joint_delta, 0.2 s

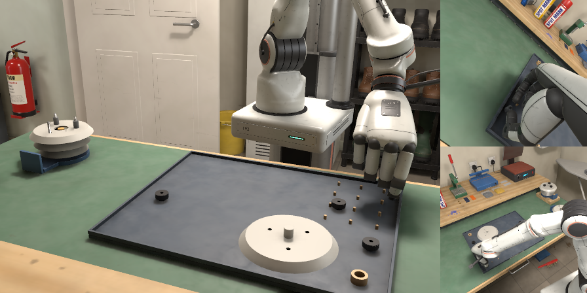R joints -50 17 115 -60 30 71, 489 414 851, 0 0 -100, 97 25 0, 9, tips 24 45 155, 25 89 157, 9 61 105, -14 57 94, -30 56 85. Torso joints 440. Base. Camera 1359 527 1263, -81 -46 -36, -50 87 0

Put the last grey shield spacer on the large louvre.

R499512504473489537497t500502500i500495500m500501499r500500500l500500500
